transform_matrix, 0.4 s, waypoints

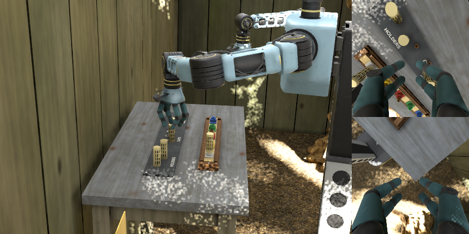R 339 -382 179, 0 0 -100, 86 -50 0, 34, tips 18 -25 131, 19 25 131, -19 25 131, -19 -26 131. L 475 153 117, 0 0 -100, 92 -40 0, 22, tips 19 19 131, 19 -19 131, -19 -19 131, -19 19 131. Base. Camera -30 1675 734, 29 -89 -35, -95 -31 1
right matrix: 0.504 0.864 0.001 0.339 0.864 -0.504 -0.002 -0.382 -0.001 0.002 -1.000 0.179; gripper: 0.034; thumb: 0.018 -0.025 0.131; index: 0.019 0.025 0.131; middle: -0.019 0.025 0.131; ring: -0.019 -0.026 0.131
left matrix: 0.396 0.918 -0.004 0.475 0.918 -0.396 0.000 0.153 -0.002 -0.004 -1.000 0.117; gripper: 0.022; thumb: 0.019 0.019 0.131; index: 0.019 -0.019 0.131; middle: -0.019 -0.019 0.131; ring: -0.019 0.019 0.131
base: 0.000 0.000 0.000

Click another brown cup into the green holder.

right matrix: 0.504 0.864 0.000 0.339 0.864 -0.504 -0.002 -0.382 -0.002 0.001 -1.000 0.179; gripper: 0.035; ring: -0.019 -0.025 0.131
left matrix: 0.103 0.995 -0.001 0.506 0.995 -0.103 0.001 0.166 0.001 -0.001 -1.000 0.075; thumb: 0.019 0.020 0.132
